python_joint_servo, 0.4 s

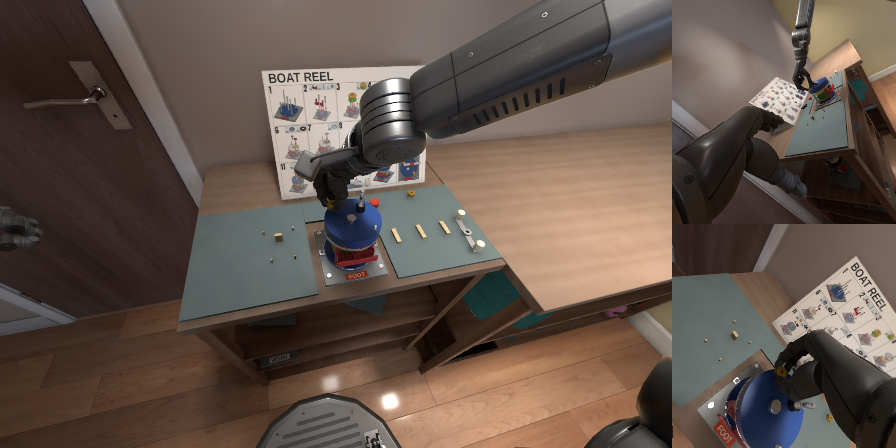R joints 157 22 -146 119 92 -29 65, 486 -98 130, -2 -4 -100, 93 36 -3, 10, tips 13 35 124, 24 59 125, 6 60 125, -10 42 56, -22 42 51. L joints 89 100 -72 108 154 -62 -68, 389 346 185, 21 -45 -87, -37 78 -50, 96, tips 15 12 123, 21 -106 124, 4 -106 125, -13 -107 122, -28 -104 102. Torso joints 182. Base. Head -13 40. Camera 157 -17 460, 63 -17 -76, -22 -97 4
right.servo_j([2.737, 0.379, -2.545, 2.069, 1.607, -0.505, 1.141])
right.gripper.move(0.010)
right.move_thumb(0.013, 0.035, 0.124)
right.move_index(0.024, 0.059, 0.125)
right.move_middle(0.006, 0.060, 0.125)
right.move_ring(-0.010, 0.042, 0.056)
right.move_little(-0.022, 0.042, 0.051)
left.servo_j([1.557, 1.740, -1.256, 1.892, 2.679, -1.083, -1.189])
left.gripper.move(0.096)
left.move_thumb(0.015, 0.012, 0.123)
left.move_index(0.021, -0.106, 0.124)
left.move_middle(0.004, -0.106, 0.125)
left.move_ring(-0.013, -0.107, 0.122)
left.move_little(-0.028, -0.104, 0.102)
torso.move(0.182)
base.move(0.000, 0.000, 0.000)
head.move(-0.227, 0.697)

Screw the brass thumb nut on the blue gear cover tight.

right.servo_j([2.564, 0.262, -2.263, 1.983, 1.575, -1.213, 1.977])
right.gripper.move(0.000)
right.move_thumb(0.020, 0.054, 0.117)
right.move_index(0.022, 0.049, 0.122)
right.move_middle(0.006, 0.051, 0.121)
right.move_ring(-0.011, 0.043, 0.056)
left.servo_j([1.557, 1.740, -1.257, 1.893, 2.680, -1.082, -1.190])
head.move(-0.230, 0.697)
